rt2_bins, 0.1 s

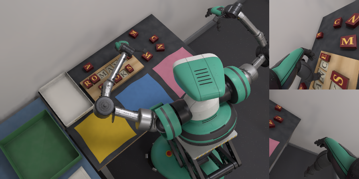R 495 -348 180, 0 0 -100, 100 0 0, 96, tips 15 -12 123, 21 106 124, 4 106 125, -13 107 122, -28 104 102. L 610 189 89, 9 21 -97, -91 41 1, 52, tips 15 -13 124, 24 -81 125, 6 -81 125, -10 -40 67, -21 -39 59. Base. Camera -265 517 1520, 40 -18 -90, -47 -88 -4

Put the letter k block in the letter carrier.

0 128 128 128 128 128 128 0 128 128 128 128 128 128 128 128 128 128 128 128 128 128 128 138 117 128 128 128 115 115 128 128 128 128 128 128 128 128 128 128 128 128 128 128 128 128 128 128
